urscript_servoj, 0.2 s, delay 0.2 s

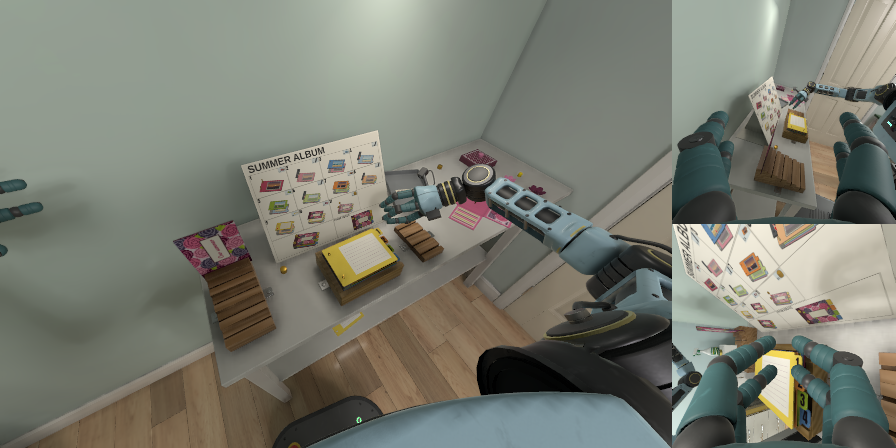R joints 13 68 -20 87 128 -62 78, 502 -314 120, 35 79 -51, 13 -58 -81, 16, tips 19 -16 131, 19 16 131, -19 16 131, -19 -16 131. L joints 28 46 15 90 -57 96 -128, 473 302 364, 22 -97 -15, -93 -25 26, 112, tips 19 66 131, 19 -66 131, -19 -66 131, -19 66 131. Torso joints 692. Base. Head -20 49. Camera 126 -27 590, 62 -23 -75, -34 -94 0
servoj([0.2302, 1.1901, -0.3549, 1.5220, 2.2324, -1.0776, 1.3696]) # right
rq_move(219) # right
set_thumb([0.019, -0.016, 0.131]) # right
set_index([0.019, 0.016, 0.131]) # right
set_middle([-0.019, 0.016, 0.131]) # right
set_ring([-0.019, -0.016, 0.131]) # right
servoj([0.4822, 0.8046, 0.2612, 1.5623, -1.0024, 1.6720, -2.2325]) # left
rq_move(0) # left
set_thumb([0.019, 0.066, 0.131]) # left
set_index([0.019, -0.066, 0.131]) # left
set_middle([-0.019, -0.066, 0.131]) # left
set_ring([-0.019, 0.066, 0.131]) # left
set_torso([0.692])
set_base([0.000, 0.000, 0.0000])
set_head([-0.3500, 0.8496])

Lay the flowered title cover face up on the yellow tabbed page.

servoj([0.4458, 1.1421, -0.4058, 1.5711, 2.1200, -1.2960, 1.3156]) # right
set_base([0.000, 0.000, 0.0002])
